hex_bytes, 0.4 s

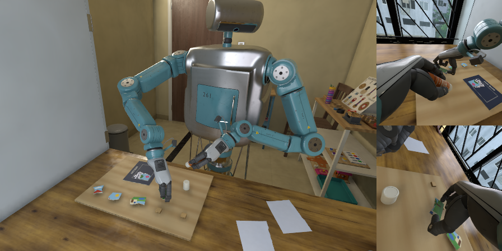R -70 503 541, 0 100 0, 35 0 -94, 25, tips 16 19 107, 16 74 108, 6 43 68. L 37 422 639, -71 67 23, 31 0 95, 16, tips 15 -30 124, 24 -60 125, 6 -61 125. Base. Camera 1299, 1 39 92, 100 -3 0

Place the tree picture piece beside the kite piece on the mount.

5E137E7F37FA80ECB4E5D800800800800800800800800800800800800800800800FDE800800800800800800800800800800800800
